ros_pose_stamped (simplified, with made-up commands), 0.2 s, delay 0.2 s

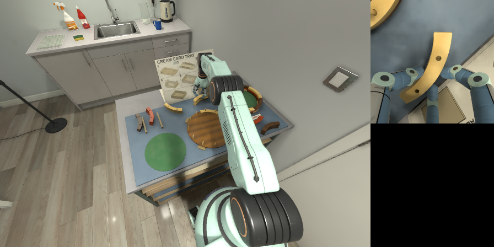R 671 -189 66, -1 1 -100, 99 16 -1, 27, tips 0 -23 147, 19 11 146, -17 11 147. Base. Head -22 53. Camera 39 182 696, 56 -23 -80, -37 -93 0
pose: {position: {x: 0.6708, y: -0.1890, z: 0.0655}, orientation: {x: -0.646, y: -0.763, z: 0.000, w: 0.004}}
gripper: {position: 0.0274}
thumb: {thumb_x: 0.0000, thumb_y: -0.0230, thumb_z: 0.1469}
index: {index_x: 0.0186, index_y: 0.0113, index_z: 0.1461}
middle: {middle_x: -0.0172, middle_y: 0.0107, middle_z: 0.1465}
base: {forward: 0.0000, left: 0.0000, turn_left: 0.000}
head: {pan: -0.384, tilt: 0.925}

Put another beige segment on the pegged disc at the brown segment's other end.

pose: {position: {x: 0.5830, y: -0.1951, z: 0.0924}, orientation: {x: -0.853, y: -0.523, z: 0.001, w: 0.004}}
gripper: {position: 0.0124}
thumb: {thumb_x: 0.0000, thumb_y: -0.0203, thumb_z: 0.1456}
index: {index_x: 0.0173, index_y: 0.0095, index_z: 0.1457}
middle: {middle_x: -0.0146, middle_y: 0.0079, middle_z: 0.1455}
base: {forward: -0.0002, left: -0.0002, turn_left: 0.000}
